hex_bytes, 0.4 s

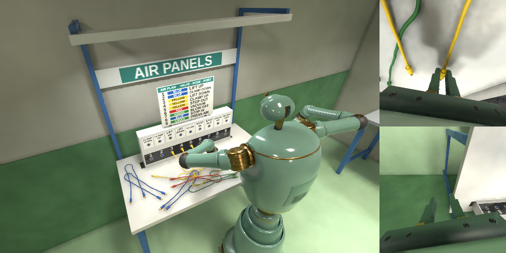R 758 872 1251, -29 91 31, -76 -1 -65, 31. L 166 1046 1112, 34 90 28, -64 1 77, 13. Base. Camera 1079, -2 55 83, 100 4 0

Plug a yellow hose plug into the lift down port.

800800800800800800B7A71D84B37B65481B4AEFF2800800800
